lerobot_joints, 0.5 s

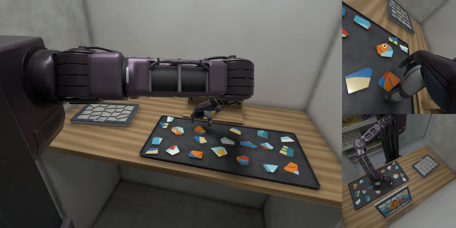R joints 64 87 -91 75 140 -55 -90, 382 -463 867, 1 2 -100, 60 80 2, 42, tips 13 2 104, 13 77 105, 5 36 63, -8 33 56, -18 33 50. Torso joints 669. Base. Camera -299 -332 1307, 87 -1 -50, -1 -100 0
{"j1.pos": 63.8, "j2.pos": 87.0, "j3.pos": -91.3, "j4.pos": 75.4, "j5.pos": 140.0, "j6.pos": -54.8, "j7.pos": -89.8, "grip.pos": 53, "thumb_x.pos": 12.9, "thumb_y.pos": 1.5, "thumb_z.pos": 104.5, "index_x.pos": 12.9, "index_y.pos": 76.8, "index_z.pos": 105.0, "middle_x.pos": 4.8, "middle_y.pos": 36.3, "middle_z.pos": 62.9, "ring_x.pos": -8.5, "ring_y.pos": 33.4, "ring_z.pos": 55.7, "little_x.pos": -17.6, "little_y.pos": 32.7, "little_z.pos": 50.1, "t1.pos": 668.7, "forward.pos": 0.0, "left.pos": 0.0, "turn_left.pos": 0.0}

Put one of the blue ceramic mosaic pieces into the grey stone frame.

{"j1.pos": 62.7, "j2.pos": 85.9, "j3.pos": -91.7, "j4.pos": 73.9, "j5.pos": 141.4, "j6.pos": -54.5, "j7.pos": -91.9, "grip.pos": 52, "thumb_x.pos": 12.8, "thumb_y.pos": 1.3, "thumb_z.pos": 104.6, "index_x.pos": 12.9, "index_y.pos": 76.8, "index_z.pos": 105.0, "middle_x.pos": 4.8, "middle_y.pos": 36.3, "middle_z.pos": 62.8, "ring_x.pos": -8.6, "ring_y.pos": 33.5, "ring_z.pos": 55.6, "little_x.pos": -18.0, "little_y.pos": 32.9, "little_z.pos": 51.0, "t1.pos": 668.7, "forward.pos": -0.1, "left.pos": 0.1, "turn_left.pos": 0.0}
